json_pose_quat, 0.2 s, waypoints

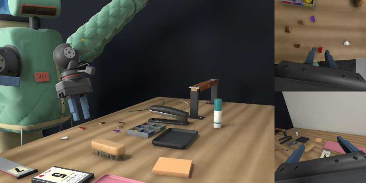R 644 -536 201, 84 53 -9, 54 -83 17, 110. L 529 -196 44, 34 -5 -94, -16 -99 0, 32. Camera 1185 -866 258, -54 83 -14, 84 54 -1
{"right": {"position": [0.644, -0.536, 0.201], "rotation": [0.128, -0.690, -0.265, -0.662], "gripper": 0.110}, "left": {"position": [0.529, -0.196, 0.044], "rotation": [0.013, 0.981, -0.081, 0.176], "gripper": 0.032}}

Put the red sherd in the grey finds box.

{"right": {"rotation": [0.128, -0.689, -0.265, -0.662]}, "left": {"position": [0.532, -0.197, 0.033], "rotation": [0.012, 0.982, -0.074, 0.176]}}
